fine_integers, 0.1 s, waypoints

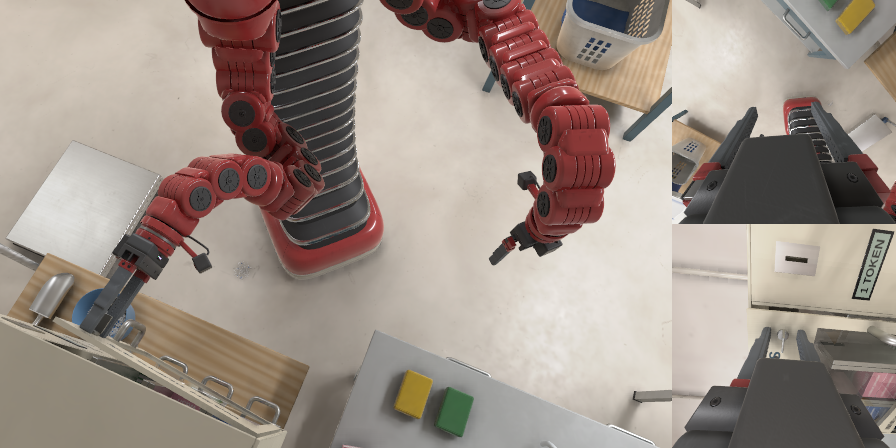R 553 -538 699, 64 -77 -1, -1 0 -100, 38. L 655 169 518, 0 0 -100, 0 -100 0, 80. Camera 796 -277 1452, -32 15 -93, 38 92 2
55272,-53766,69861,-6644,18242,-18171,3793,65482,16906,51823,31412,-6,-32,8000

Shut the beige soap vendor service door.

56266,-55038,70061,-7179,17726,-17723,3793,65488,16958,51817,31413,-4,-21,8000
